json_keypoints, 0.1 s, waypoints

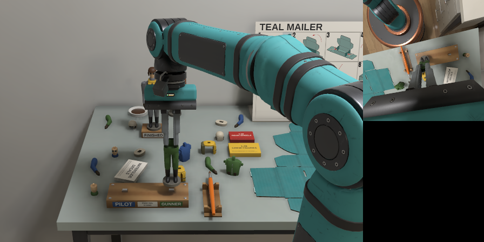R 469 -81 164, -16 14 -98, 65 76 0, 11. Base. Camera -282 534 718, 67 -58 -46, -65 -76 0
{"arm": {"points": [489.0, -97.3, 281.3, 459.4, -92.7, 164.1, 479.3, -69.3, 164.0]}, "base": [0.0, 0.0, 0.000]}

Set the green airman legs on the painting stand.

{"arm": {"points": [488.3, -96.6, 271.5, 462.8, -88.7, 154.1, 475.8, -73.1, 154.0]}, "base": [0.6, 0.4, 0.000]}
